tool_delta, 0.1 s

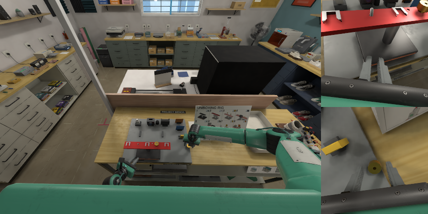R 220 814 348, 0 100 -1, 96 0 -27, 50. L -171 780 237, 36 58 73, 90 1 -44, 14. Base. Head 1 47. Camera 850, 0 73 68, 100 0 0

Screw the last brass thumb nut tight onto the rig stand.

R500500508500500500500 L500500500 B500500500 E500500
